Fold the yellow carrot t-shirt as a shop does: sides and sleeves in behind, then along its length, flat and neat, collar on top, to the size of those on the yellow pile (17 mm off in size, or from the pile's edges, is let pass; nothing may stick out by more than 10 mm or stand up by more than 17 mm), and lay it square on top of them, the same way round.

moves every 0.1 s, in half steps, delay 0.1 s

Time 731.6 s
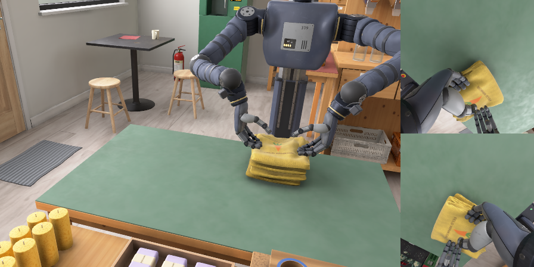C524 R554615497581540456461591510048t515515624i521579625m504577625r487579621l472581610e503580592 L583615488409540510462409514048t515486625i521421625m504425625r487422621l472418609e681546527

R502502499 L506504498m499494500
R503494501m500505501 L506496500m499493500r500497500
R501482504m500505501r500502501 L505486503m499492501r500496500
R502474506m500504501r500502501 L504476507m500493501
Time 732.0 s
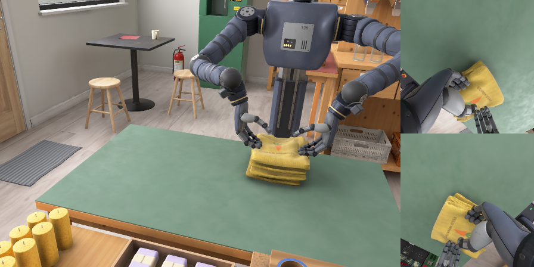C524 R554615497581540456461591511049t515514624i521579625m504578625r488579621l472581610e503580592 L583614488409540510462409514049t515486625i521421625m504423625r488421621l472418609e682546527

R503472510 L504472511r500499500
R505476515m500499499r500499500 L503474516m501500500r500501500
R510482530m500498499 L504482530m500503500e516478503
R515488546 L505488547e523474505
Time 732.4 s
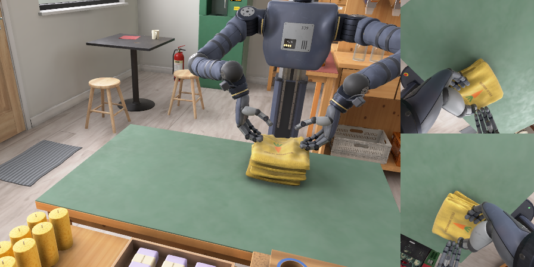C524 R555609500581540456461591511050t515515624i521579625m504580625r488580622l472581610e501578593 L584609491409540510462409514052t515486625i521421625m504417626r488419621l472418609e684543528

R515492554e475502533 L506492559
R517496553e477500533 L506496559m500501500
R512512538 L507512540
R507530521 L505530522
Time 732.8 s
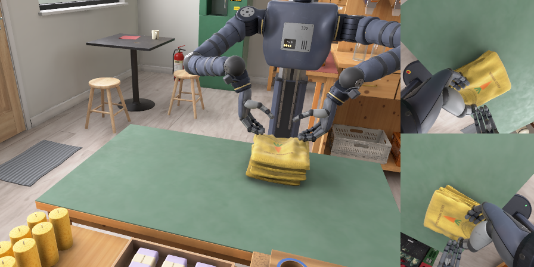C524 R558608511580540456461591511050t515515624i521579625m504580625r488580622l472581610e496579600 L586608503409540510462409514050t515486625i521421625m504420626r488420621l472418609e689538529

R502532508 L504532507
R501526502 L504526499
R500518500 L506518498
R500516500 L508516499
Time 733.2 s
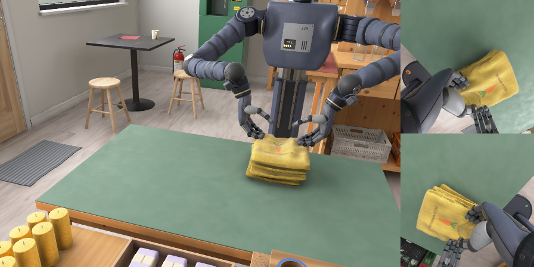C524 R559613512581540456461591511050t515515624i521579625m504579625r488580622l472581610e496582603 L586613504409540510462409514050t515486625i521421625m504421626r488420621l472418609e689541529

R498512501 L510514497
R498510501m500501501 L510512497
R499508498m500503501 L508512498m500494500
Rm500505501r499501499 L506510498m500493500r500497501
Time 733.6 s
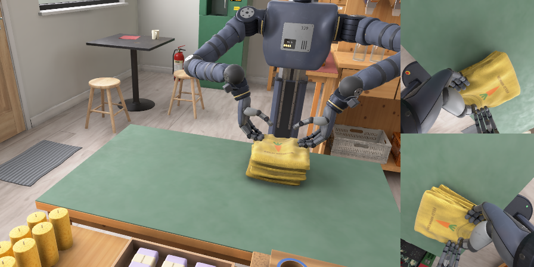C524 R559615513581540456461591510048t515515624i521579625m504576625r488578622l472581610e496583603 L588615504409539510462409514048t515486625i521421625m504426625r488423621l472418609e690542530

Rr499502499 Lm500491501r500496501
Rm499506501 Lm500490501r500495501
Rm499507501r500503500 Lm500489501r499495500
R500498500m499508501 L505500496m500489501r499494500
R500490500 L506492498m500488501
R499482498m500507501r500502501 L506486498
